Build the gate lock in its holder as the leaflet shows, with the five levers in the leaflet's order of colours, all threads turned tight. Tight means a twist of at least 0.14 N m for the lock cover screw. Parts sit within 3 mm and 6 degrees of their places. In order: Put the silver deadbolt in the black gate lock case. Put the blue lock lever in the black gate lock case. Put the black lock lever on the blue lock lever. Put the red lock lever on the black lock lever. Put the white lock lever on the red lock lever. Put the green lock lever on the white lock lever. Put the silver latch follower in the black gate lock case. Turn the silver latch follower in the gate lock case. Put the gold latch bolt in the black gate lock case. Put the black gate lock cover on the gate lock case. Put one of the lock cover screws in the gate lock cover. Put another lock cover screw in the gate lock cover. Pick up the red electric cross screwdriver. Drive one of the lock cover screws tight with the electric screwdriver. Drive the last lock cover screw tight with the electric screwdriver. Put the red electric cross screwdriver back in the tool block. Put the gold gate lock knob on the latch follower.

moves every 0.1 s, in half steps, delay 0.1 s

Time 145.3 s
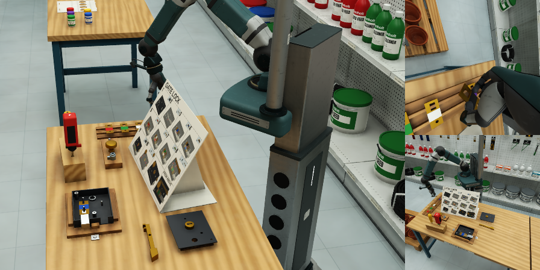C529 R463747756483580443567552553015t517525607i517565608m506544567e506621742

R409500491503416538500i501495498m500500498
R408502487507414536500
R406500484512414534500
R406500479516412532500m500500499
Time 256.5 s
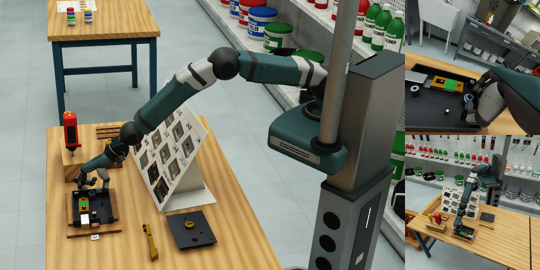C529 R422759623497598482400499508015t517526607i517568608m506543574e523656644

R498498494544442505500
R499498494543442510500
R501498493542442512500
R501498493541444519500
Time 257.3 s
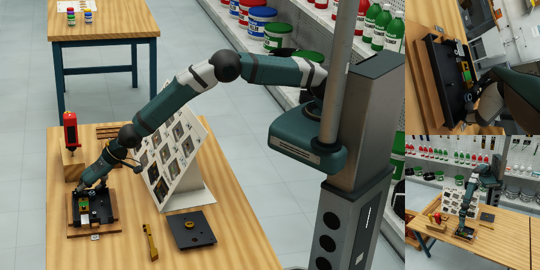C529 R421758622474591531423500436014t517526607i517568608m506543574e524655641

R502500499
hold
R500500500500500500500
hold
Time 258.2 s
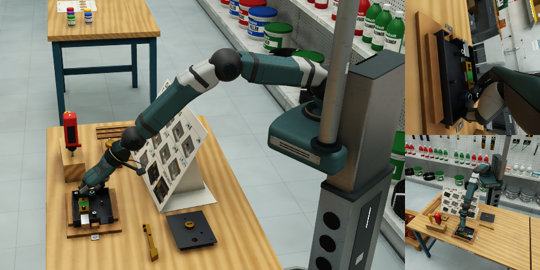C529 R421758622468588534428500431008t518530607i518563608m506543574e524654641

Rt500502500i501494500
Rt500503500i501494500
Ri501494500
Rt500501498i500498498
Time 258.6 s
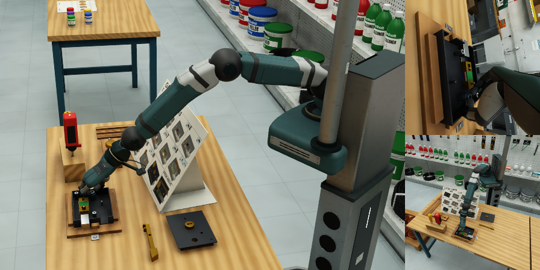C529 R421758622468588534428500431004t518532607i519557609m506543574e524654641

Rt500503497i500498497m500500497
Rt501504497
Rt501503498m500500497
Rm500500497
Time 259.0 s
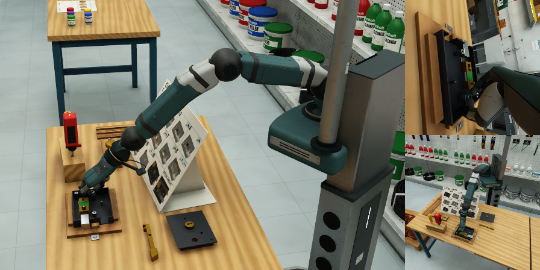C529 R421758622468588534428500431003t517532607i518557608m506544572e524654641

hold
Rm500500497
R500500500497502499500
R499500503491512493500m500500497
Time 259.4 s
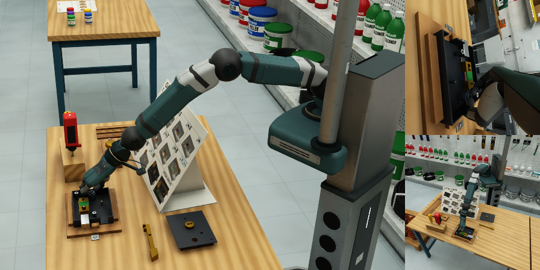C529 R421758622468589534427500431003t518533607i518558608m507544568e524654641

R497500503481522486500
R498500505472536481500
R498502505465548478500
R499502507459556481500
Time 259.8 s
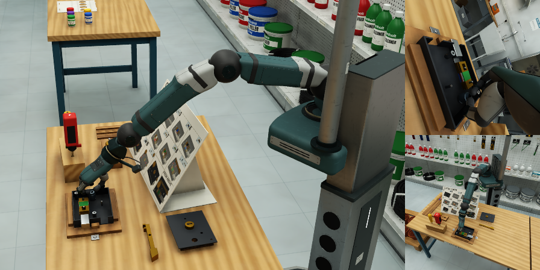C529 R421758622487597521412499452002t518533606i518557608m507544566e523657642

R499502507458558483500
R501502506458558488500
R501502506458558494500
R502504506456556499500
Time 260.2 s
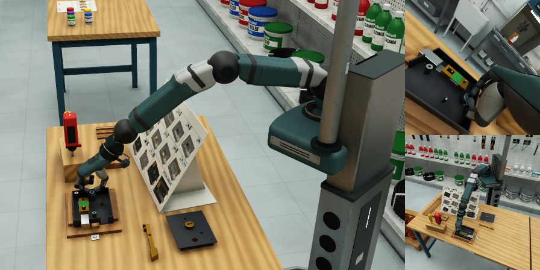C529 R422758622499600497401499488002t518533606i518557608m507544566e523657643

R503504507455556502500
R505504507455554506500
R504506505455550511500
R504504505460540513500
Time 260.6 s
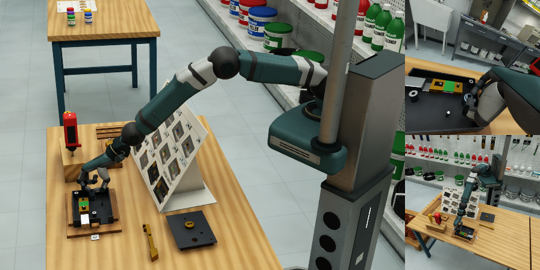C529 R422759622489593466404499528003t518533606i518558608m507544566e523654645

R503504503470528511500
R503502501483516507500
hold
hold
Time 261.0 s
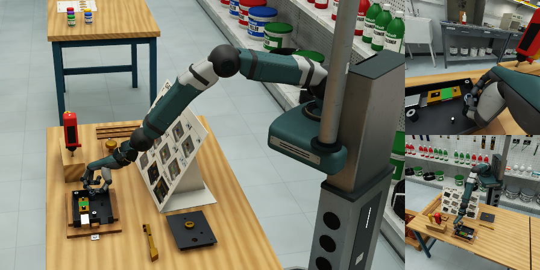C529 R422759622476585453411500545002t519533606i518558608m507544566e523653646

Rt499501499
Rt500500499i500499500
Rt500499500i500501500
Rt500497500i499503500
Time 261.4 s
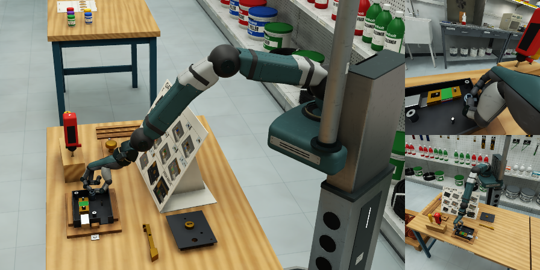C529 R422759622476585453411500545003t518533606i518558608m507544566e523653646

R500500500t500494501i499506500
Rt499494501i499509500m500500504
Rt499496500m500500506
R500500500500500500500m500500506
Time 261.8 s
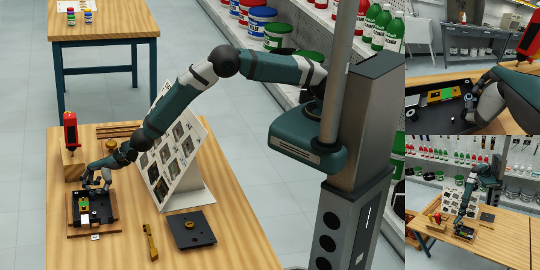C529 R422759622476585453411500545012t518527607i518565608m507543568e523653646

Rm500500504
Ri500502500m500500503
hold
hold
R498498501511490495500i499503501
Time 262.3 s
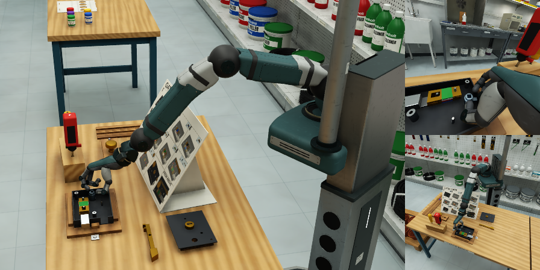C529 R422759622476585453411500545014t517526606i518566607m507543574e523653646

R497498499522480491500
R495496498534468488500i499502501
R496496495541456489500
R496496495544450492500i500499500
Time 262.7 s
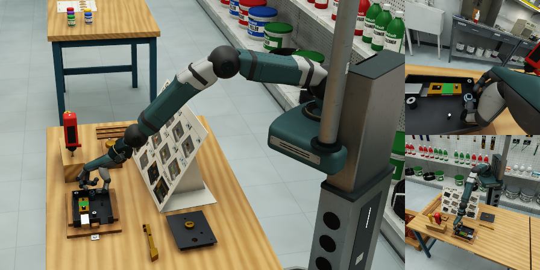C529 R422759623489594466404499528015t517526606i517569608m507543574e523654645

R496498495543446495500
R498498494543444499500
R498496494543444503500
R499496494540444507500
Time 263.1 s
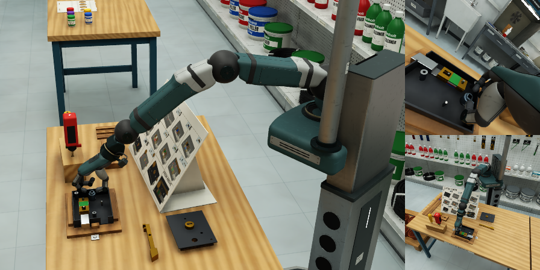C529 R422759623499600496401499488015t517526606i517568608m507543574e523657644

R500498496539446510500
R500500496531456513500
R502500495524466509500
R501498497513482505500
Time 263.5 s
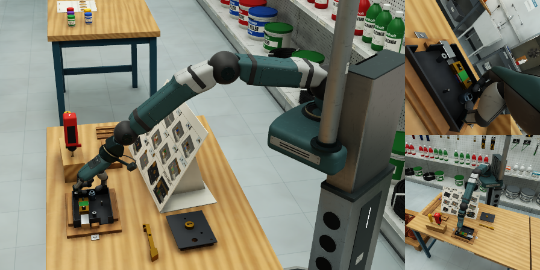C529 R421758622489597520411499454015t517526606i517568608m507543574e523657642

hold
hold
hold
Rt500505500i501495500
hold
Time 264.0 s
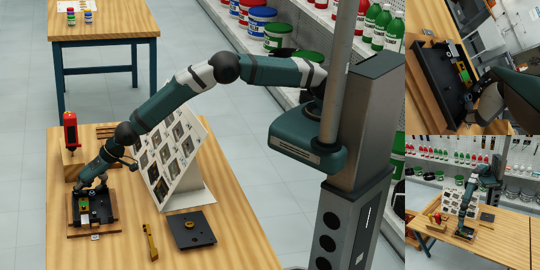C529 R421758622487596523414500450014t517526606i517568608m507543574e523657642

Ri501495500
Ri500495500
Rt500501500i500495500
Rt500501500i500495500
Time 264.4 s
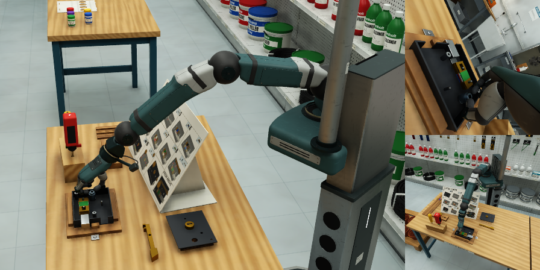C529 R421758622487596523414500450006t517531606i518561608m507543574e523657642

Rt500503500i501494500
Rt500503500i501494500
Ri501494499
Rt500501498i500498498
